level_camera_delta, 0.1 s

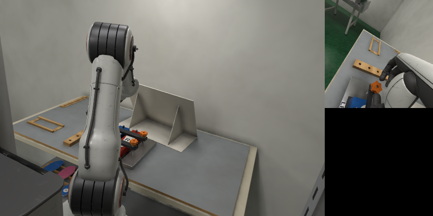R -234 576 1031, -2 100 2, -78 -3 62, 24, tips 23 35 154, 24 98 156, 9 62 105, -14 57 94, -30 56 84. Base. Camera 683, 4 39 92, 99 -11 0

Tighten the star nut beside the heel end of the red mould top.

R526488488500494500499t500500500i501500500m499500500r500500499l500500500 B500500500
